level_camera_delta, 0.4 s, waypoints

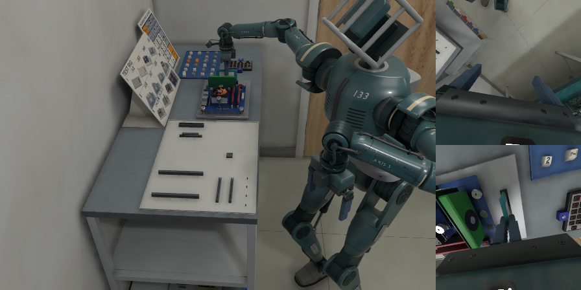R 2 984 1835, -1 100 0, 9 0 100, 6. L 250 802 775, 0 100 0, 50 0 -87, 110. Base. Camera 1916, -3 62 79, 100 4 0

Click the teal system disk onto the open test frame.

R500517500500500500494 B500500500
